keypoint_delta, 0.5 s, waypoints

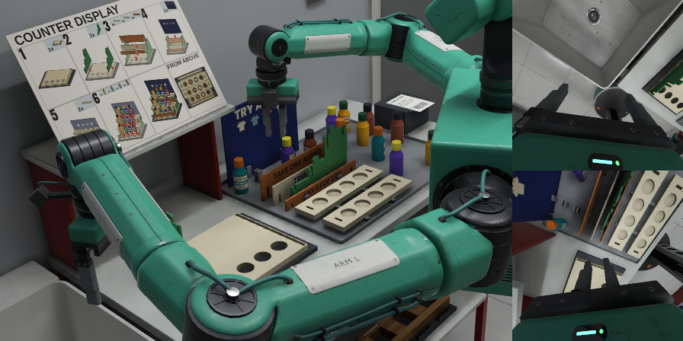R -13 723 1569, 0 100 0, 98 0 -19, 23. L -283 680 979, 0 100 0, 32 0 95, 110. Base. Camera 939, -4 46 89, 100 8 0

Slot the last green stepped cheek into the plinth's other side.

R634524642512500524490500481 L500499501 B500500500
